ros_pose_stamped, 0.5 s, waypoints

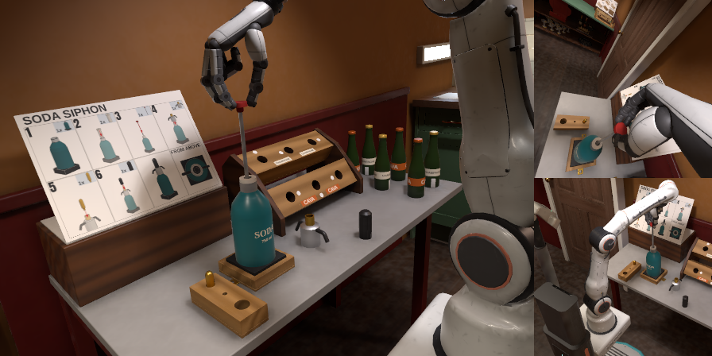R 580 -9 1175, -1 2 -100, 53 85 1, 25, tips 21 42 176, 34 87 178, 9 91 177, -14 61 79, -31 59 72. Base. Camera -41 544 1278, 67 -67 -32, -72 -69 -8
pose: {position: {x: 0.5797, y: -0.0090, z: 1.1749}, orientation: {x: -0.273, y: -0.962, z: -0.007, w: 0.006}}
gripper: {position: 0.0249}
thumb: {thumb_x: 0.0213, thumb_y: 0.0424, thumb_z: 0.1765}
index: {index_x: 0.0336, index_y: 0.0867, index_z: 0.1779}
middle: {middle_x: 0.0092, middle_y: 0.0906, middle_z: 0.1775}
ring: {ring_x: -0.0140, ring_y: 0.0606, ring_z: 0.0795}
little: {little_x: -0.0312, little_y: 0.0590, little_z: 0.0725}
base: {forward: 0.0000, left: 0.0000, turn_left: 0.000}

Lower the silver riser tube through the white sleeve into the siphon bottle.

pose: {position: {x: 0.5806, y: -0.0104, z: 1.0691}, orientation: {x: -0.273, y: -0.962, z: -0.007, w: 0.005}}
gripper: {position: 0.0096}
thumb: {thumb_x: 0.0229, thumb_y: 0.0543, thumb_z: 0.1735}
index: {index_x: 0.0326, index_y: 0.0817, index_z: 0.1769}
middle: {middle_x: 0.0082, middle_y: 0.0845, middle_z: 0.1754}
ring: {ring_x: -0.0142, ring_y: 0.0605, ring_z: 0.0790}
little: {little_x: -0.0302, little_y: 0.0590, little_z: 0.0730}
base: {forward: -0.0001, left: 0.0000, turn_left: 0.000}
